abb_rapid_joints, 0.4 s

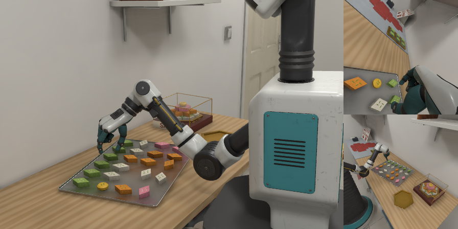R joints 42 8 98 40 -99 -47, 596 -178 125, 25 1 -97, 48 87 13, 29, tips 15 17 124, 15 77 125, 6 44 74, -10 41 66, -21 39 60. Torso joints 315. Base. Camera -70 738 610, 41 -86 -32, -90 -43 -2
MoveAbsJ [42.0,7.6,98.1,40.1,-99.3,-46.9], vmax, fine, tool0;
g_MoveTo 28.7;
Set_thumb [14.9,16.5,124.2];
Set_index [15.0,76.8,125.0];
Set_middle [6.1,43.8,74.5];
Set_ring [-9.7,40.7,66.2];
Set_little [-21.5,39.0,59.9];
Set_torso [315.0];
Set_base [0.0,0.0,0.0];

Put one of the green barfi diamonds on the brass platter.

MoveAbsJ [49.5,-2.0,75.1,27.7,-90.1,-61.1], vmax, fine, tool0;
g_MoveTo 28.6;
Set_thumb [14.6,16.6,124.2];
Set_index [15.4,76.7,125.3];
Set_middle [6.1,43.8,75.1];
Set_ring [-9.7,40.9,66.3];
Set_little [-20.5,39.1,59.9];
Set_base [0.1,0.1,0.0];
